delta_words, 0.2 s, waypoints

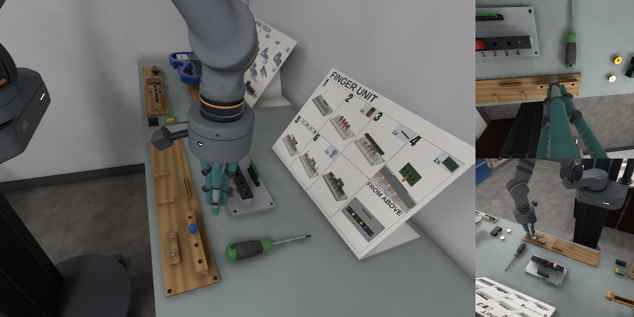R -11 377 331, -1 100 0, 85 1 -53, 15. Base. Camera 493, 5 62 78, 100 -8 0

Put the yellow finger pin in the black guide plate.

R right 17 away 57 tipaway 0 close 7 B500500500
